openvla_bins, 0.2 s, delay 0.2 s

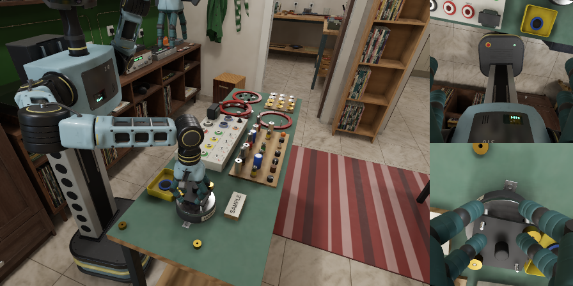R -72 154 731, -3 83 56, -99 -10 9, 30, tips 19 -23 131, 19 23 131, -19 23 131, -19 -23 131. L -134 -336 800, -3 83 56, -19 55 -82, 112, tips 19 66 131, 19 -66 131, -19 -66 131, -19 66 131. Base. Camera 680, 3 -83 -56

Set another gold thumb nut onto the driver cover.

131 156 135 128 133 131 68 128 128 128 128 128 128 128 128 128 128 128 128 128 128 128 128 128 128 255 128 128 128 128 128 128 128 128 128 128 128 128 128 128 128
